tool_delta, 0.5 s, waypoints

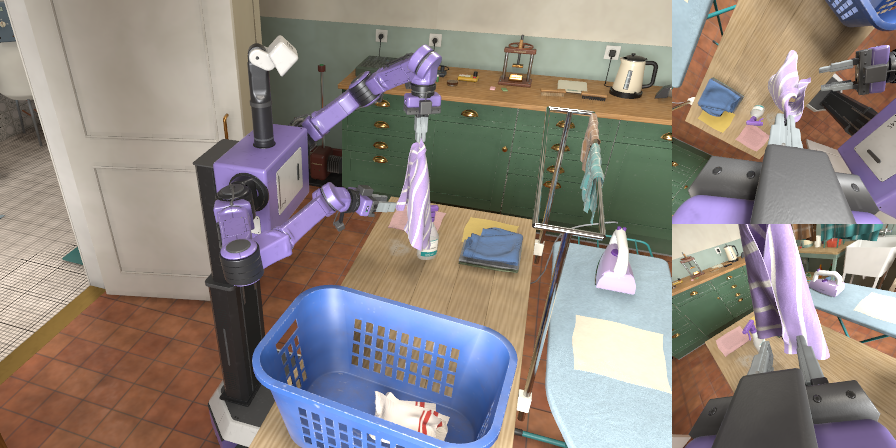R 145 820 1430, 81 34 47, 51 0 -86, 36. L 238 640 1499, 1 100 -7, -99 0 -11, 2. Base. Camera 2032, 0 53 85, 100 1 0

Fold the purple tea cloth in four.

R499499524501499500500 L500500500500499500498 B500500501
